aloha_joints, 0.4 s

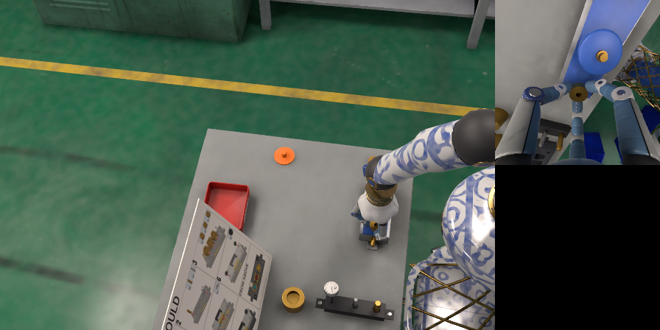R joints -42 35 -37 134 50 26 151, 381 48 71, -1 -1 -100, -99 13 1, 24, tips 0 -18 146, 19 11 146, -17 10 146. Torso joints 582. Base. Camera 417 793 1558, 17 -50 -85, -98 -19 -9
[-0.733, 0.608, -0.649, 2.333, 0.866, 0.461, 2.638, 0.17, 0.000, -0.018, 0.146, 0.019, 0.011, 0.146, -0.017, 0.010, 0.146, 0.582, 0.000, 0.000, 0.000]

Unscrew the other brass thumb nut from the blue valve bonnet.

[-0.582, 0.556, -0.478, 2.334, 0.663, 0.396, 2.053, 0.06, 0.000, -0.005, 0.140, 0.003, 0.002, 0.139, -0.001, 0.001, 0.138, 0.582, 0.000, 0.000, 0.000]
